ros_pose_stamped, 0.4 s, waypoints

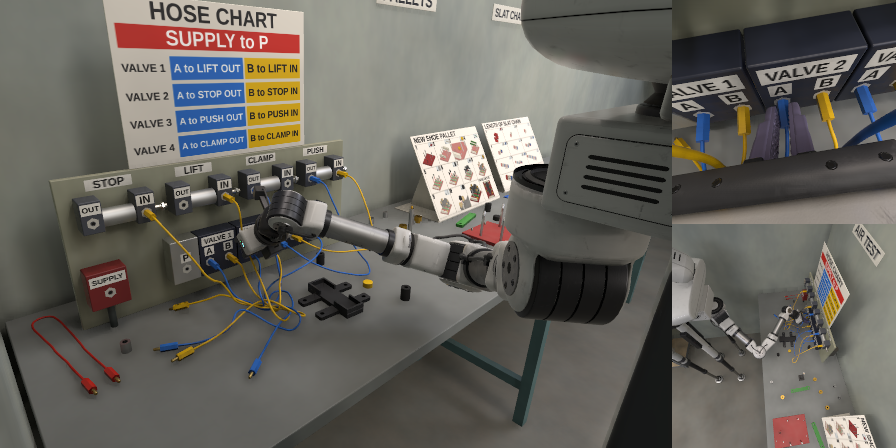R 874 16 93, 75 -8 -65, -1 -99 12, 12. Base. Camera 100 467 504, 69 -63 -36, -67 -74 2
pose: {position: {x: 0.8745, y: 0.0162, z: 0.0929}, orientation: {x: 0.908, y: 0.021, z: 0.414, w: 0.055}}
gripper: {position: 0.0123}
base: {forward: 0.0000, left: 0.0000, turn_left: 0.000}

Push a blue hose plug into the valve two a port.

pose: {position: {x: 0.8722, y: 0.0162, z: 0.0939}, orientation: {x: 0.908, y: 0.022, z: 0.414, w: 0.054}}
gripper: {position: 0.0245}
base: {forward: 0.0002, left: 0.0000, turn_left: 0.000}
